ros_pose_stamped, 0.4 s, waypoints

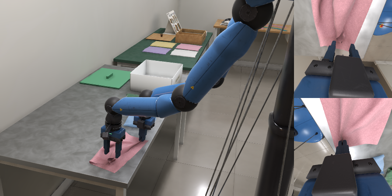R 492 -123 820, 7 -1 -100, 98 -16 7, 2. L 559 108 860, 3 -1 -100, -99 16 -4, 45. Base. Camera 117 1211 1612, 24 -89 -38, -96 -28 4
right_pose: {position: {x: 0.4924, y: -0.1234, z: 0.8197}, orientation: {x: 0.763, y: 0.646, z: 0.023, w: 0.028}}
right_gripper: {position: 0.0020}
left_pose: {position: {x: 0.5589, y: 0.1085, z: 0.8596}, orientation: {x: -0.646, y: 0.763, z: -0.014, w: 0.011}}
left_gripper: {position: 0.0450}
base: {forward: 0.0000, left: 0.0000, turn_left: 0.000}

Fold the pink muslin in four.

right_pose: {position: {x: 0.4923, y: -0.1234, z: 0.8197}, orientation: {x: 0.763, y: 0.646, z: 0.022, w: 0.028}}
right_gripper: {position: 0.0000}
left_pose: {position: {x: 0.5638, y: 0.1215, z: 0.8532}, orientation: {x: -0.646, y: 0.763, z: -0.014, w: 0.010}}
base: {forward: -0.0001, left: 0.0001, turn_left: 0.000}
